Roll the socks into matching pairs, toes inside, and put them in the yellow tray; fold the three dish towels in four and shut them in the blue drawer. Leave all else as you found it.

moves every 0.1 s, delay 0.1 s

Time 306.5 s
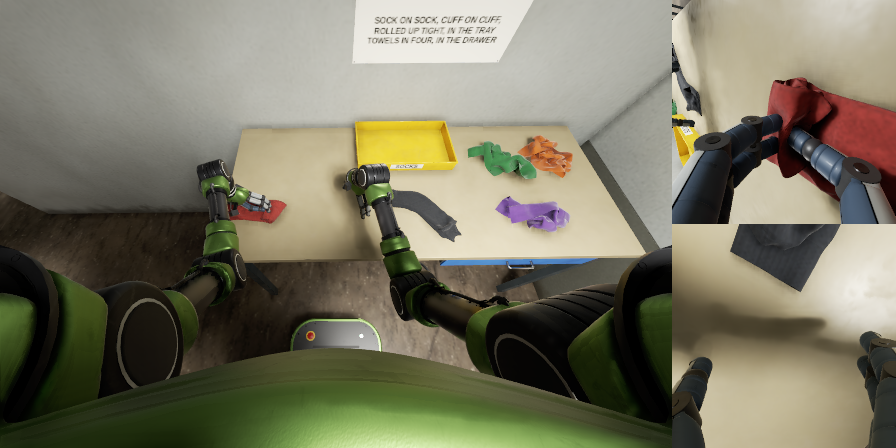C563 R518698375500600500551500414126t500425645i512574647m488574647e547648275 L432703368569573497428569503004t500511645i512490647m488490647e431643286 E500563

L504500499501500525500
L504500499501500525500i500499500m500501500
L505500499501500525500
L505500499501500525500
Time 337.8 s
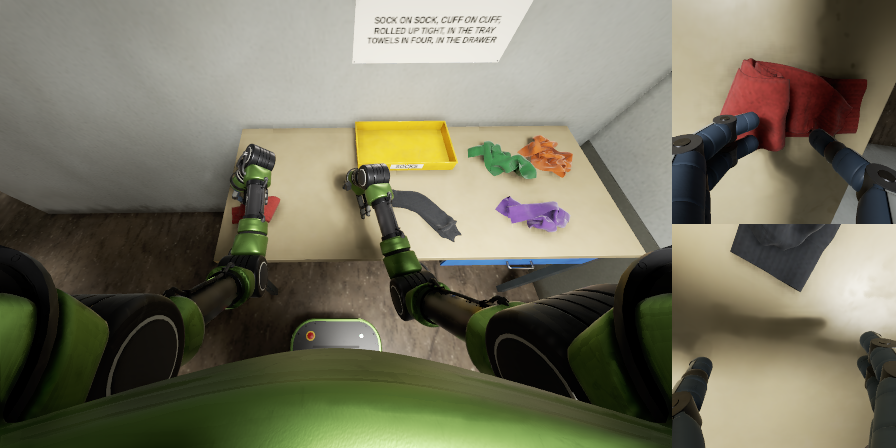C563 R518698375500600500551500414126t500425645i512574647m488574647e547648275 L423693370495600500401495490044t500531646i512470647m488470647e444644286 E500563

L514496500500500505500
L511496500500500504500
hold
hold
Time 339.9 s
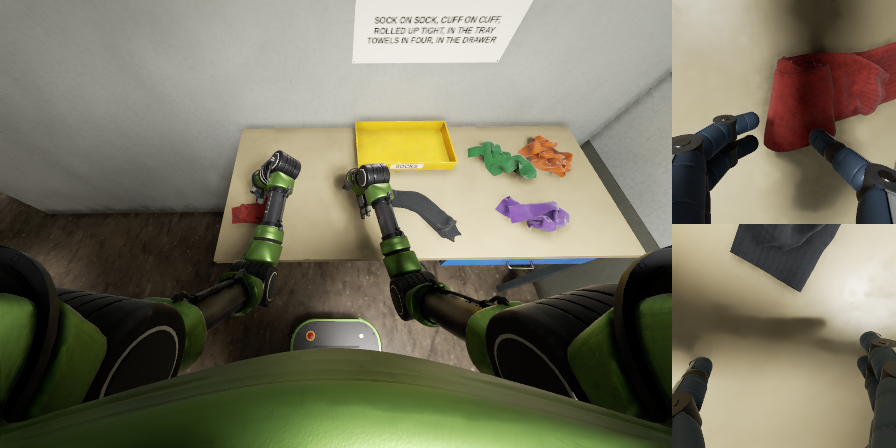C564 R522701375500600500551500414126t500425645i512574647m488574647e551651275 L442697373487599502403487520044t500531646i512470647m488470647e453648282 E500563

L500503499t500501500i500499500m500499500
L501507498500500501500
L501511498
L501513499
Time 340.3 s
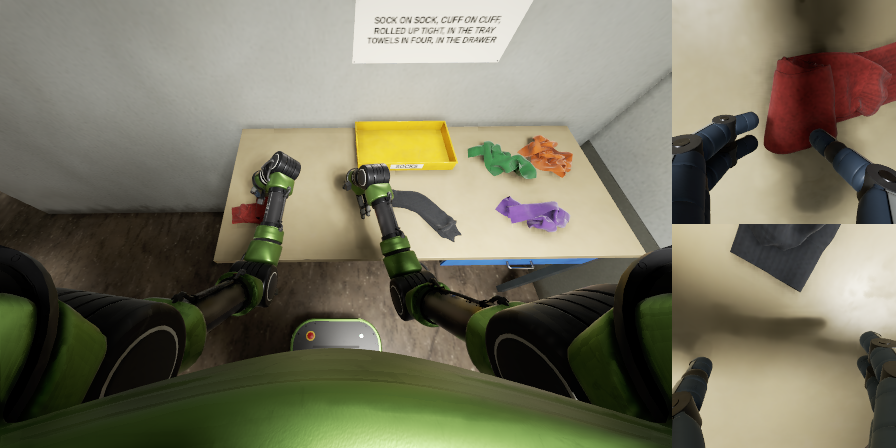C563 R518698375500600500551500414126t500425645i512574647m488574647e547648275 L437695372487599502403487519045t500532646i512469647m488469647e449646282 E500563

L500513499501500501500
L500513499501500501500
L500513499
L501513499500500501500
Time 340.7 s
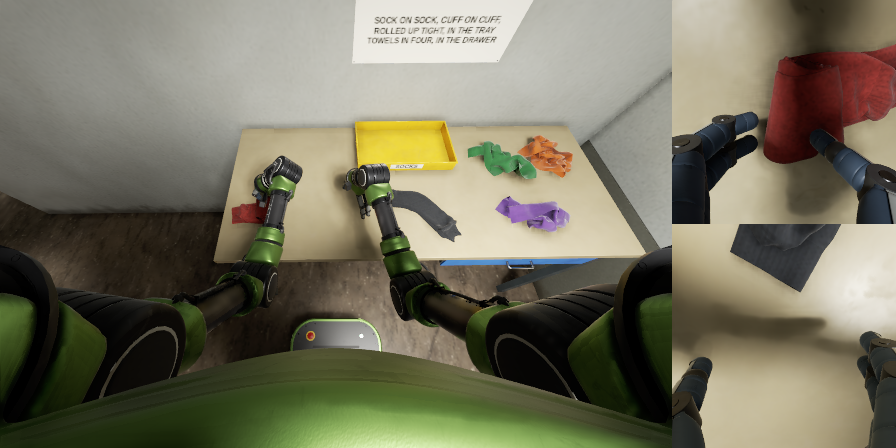C563 R517698375500600500551500414126t500425645i512574647m488574647e547648275 L437700372486599503403486519046t500532646i512469647m488469647e450646281 E500563

L501513499500500501500
L501513499
L500513499501500501500
L500512499
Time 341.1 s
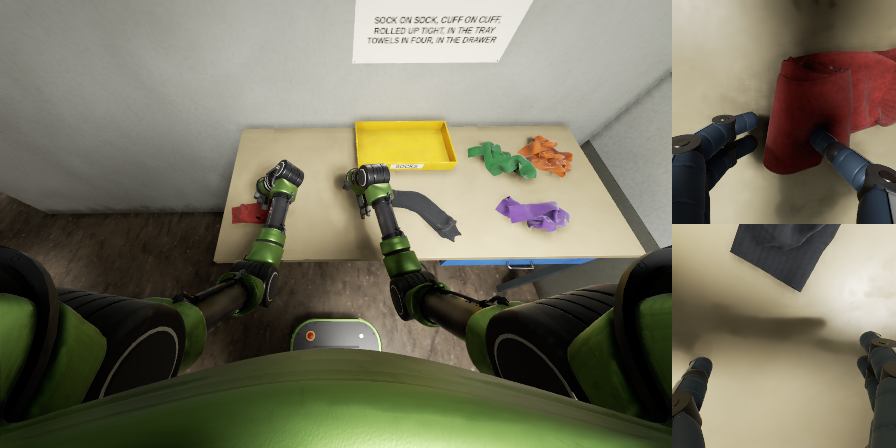C563 R518698375500600500551500414126t500425645i512574647m488574647e547648275 L437704372485599503403485519046t500532646i512469647m488469647e450646282 E500563

L500509499501500501500
hold
hold
hold
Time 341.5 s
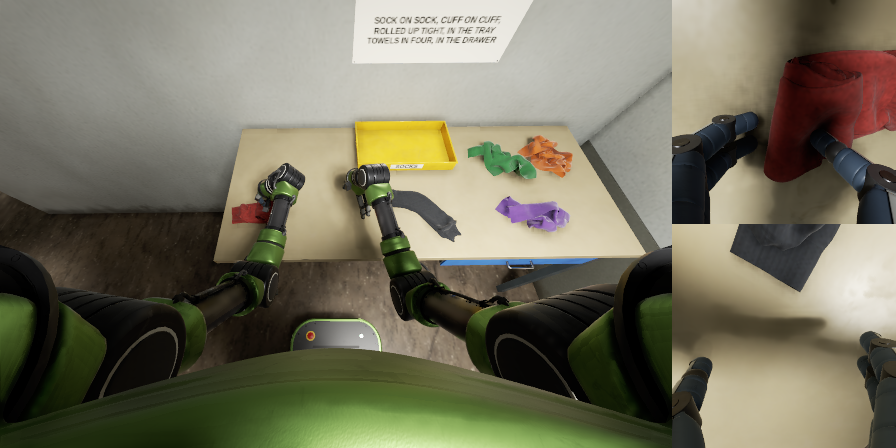C564 R522701375500600500551500414126t500425645i512574647m488574647e551651275 L442709373484599504403484520046t500532645i512469647m488469647e454648282 E500563

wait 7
L499500499500500501500t500497500i500503500m500503500
L498500499500500502500t500495500i500505500m500505500
L497500500500500503500i500505500m500505500
L497500500501500503500t500495500i500505500m500505500
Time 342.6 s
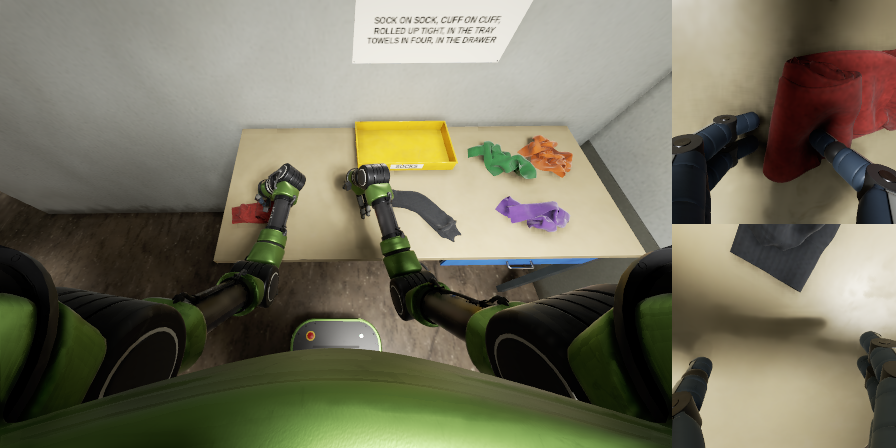C564 R522701375500600500551500414126t500425645i512574647m488574647e551651275 L441709373483598504404482520043t500531645i512471647m488471647e454648282 E500563

L497500500501500503500t500495500i500505500m500505500
L496500500501500504500t500495500i500505500m500505500
L496501499501500504500t500495500i500505500m500505500
L496501500501500504500t500495500i500505500m500505500
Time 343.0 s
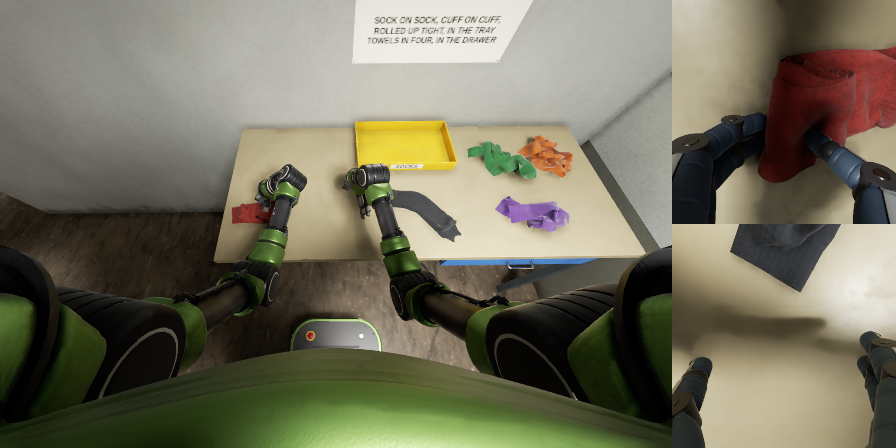C564 R522701375500600500551500414126t500425645i512574647m488574647e551651275 L440709373479598504404479520032t500526645i512477647m488477647e454648282 E500563

L496501500501500504500t500495500i500505500m500505500
L496501500501500504500t500495500i500505500m500505500
L496500500501500504500t500495500i500505500m500505500
L497500499501500504500t500495500i500505500m500505500
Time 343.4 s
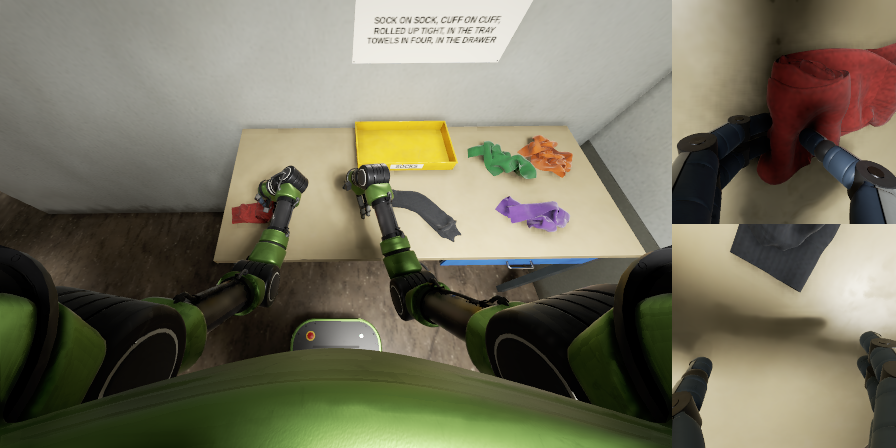C564 R522701375500600500551500414126t500425645i512574647m488574647e551651275 L439709373475597505405474519023t500522646i512482647m488482647e455648282 E500563

L497500499501500504500t500495500i500506500m500506500
L497500499501500505500t500494500i500506500m500506500
L497500499500500505500t500494500i500506500m500506500
L497500500501500505500t500498499i500507499m500507499
